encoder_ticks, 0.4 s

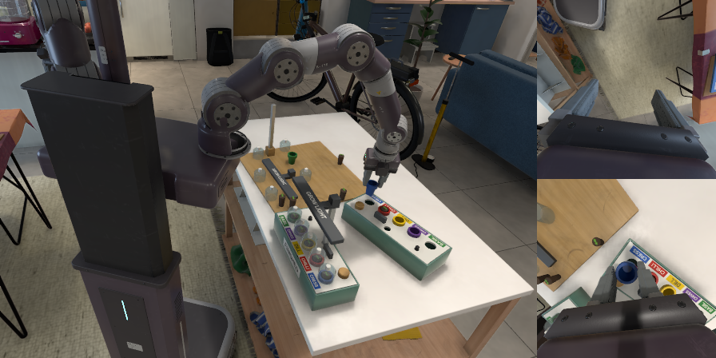R joints 66 53 13 83 28 30 84, 299 -599 145, 24 3 -97, 10 -100 -1, 38. L joints 45 23 12 103 0 42 -45, 337 462 295, 0 0 -100, 0 100 0, 94. Torso joints 835. Base. Camera -691 -436 803, 80 14 -58, 21 -97 6
2801,2646,2191,2996,2363,2394,3007,38,2557,2313,2187,3216,2048,2525,1539,94,835,0,0,2048

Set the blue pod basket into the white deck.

2804,2677,2192,2973,2362,2374,3026,36,2557,2313,2187,3217,2047,2524,1539,94,835,0,0,2048
